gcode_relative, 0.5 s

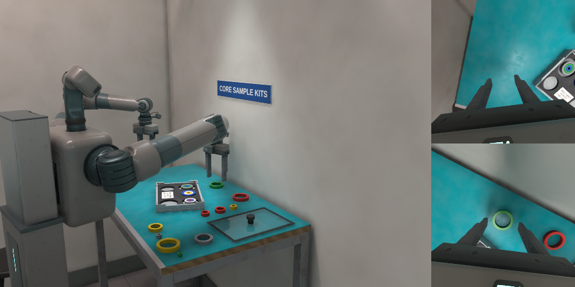R 732 55 52, 0 0 -100, 9 -100 0, 88. L 541 361 128, 0 0 -100, 26 -97 0, 64. Camera -435 -1243 612, 65 73 -22, 74 -67 -1

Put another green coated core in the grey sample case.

T1 G91 G1 X0.4 Y0.9 Z-25.3
